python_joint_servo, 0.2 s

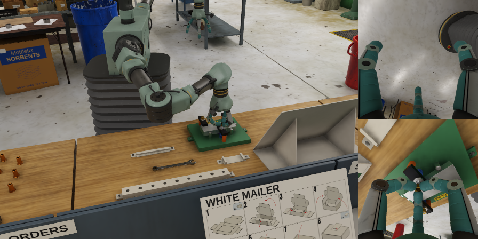R joints 58 66 -54 113 -140 118 57, 439 -369 81, 8 4 -100, -57 82 -1, 8, tips 0 -13 131, 10 6 132, -10 6 131. L joints -10 121 5 106 -89 90 -100, 375 476 235, 0 0 -100, 0 -100 0, 142, tips 0 82 147, 71 -41 147, -71 -41 147. Torso joints 371. Base. Camera 292 -1484 788, -3 86 -52, 100 1 -3
right.servo_j([1.018, 1.153, -0.942, 1.973, -2.445, 2.060, 1.000])
right.gripper.move(0.008)
right.move_thumb(0.000, -0.013, 0.131)
right.move_index(0.010, 0.006, 0.132)
right.move_middle(-0.010, 0.006, 0.131)
left.servo_j([-0.176, 2.107, 0.081, 1.855, -1.551, 1.578, -1.744])
left.gripper.move(0.142)
left.move_thumb(0.000, 0.082, 0.147)
left.move_index(0.071, -0.041, 0.147)
left.move_middle(-0.071, -0.041, 0.147)
torso.move(0.371)
base.move(0.000, 0.000, 0.000)

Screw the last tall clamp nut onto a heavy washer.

right.servo_j([1.010, 1.153, -0.942, 1.970, -2.446, 2.051, 1.002])
right.gripper.move(0.000)
right.move_thumb(0.000, -0.007, 0.128)
right.move_index(0.002, 0.001, 0.125)
right.move_middle(-0.003, 0.002, 0.126)
